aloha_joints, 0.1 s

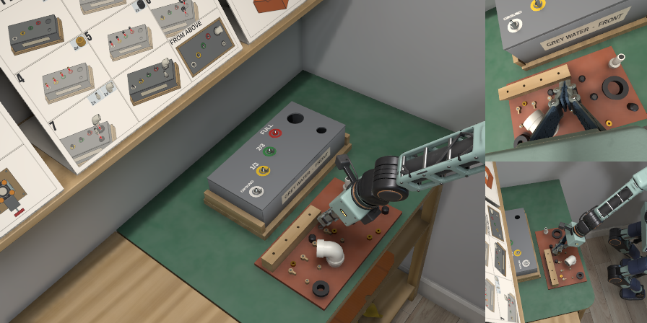R joints -37 22 -9 116 -22 12 36, 542 252 852, 51 14 -85, 26 -97 0, 0. Torso joints 229. Base. Camera -103 726 1871, 64 -28 -71, -49 -87 -10
[-0.654, 0.383, -0.153, 2.022, -0.382, 0.216, 0.620, 0.00, 0.229, 0.000, 0.000, 0.000]

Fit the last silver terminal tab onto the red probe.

[-0.936, 0.397, -0.398, 2.013, -0.481, 0.314, 0.994, 0.00, 0.229, 0.000, 0.000, 0.000]
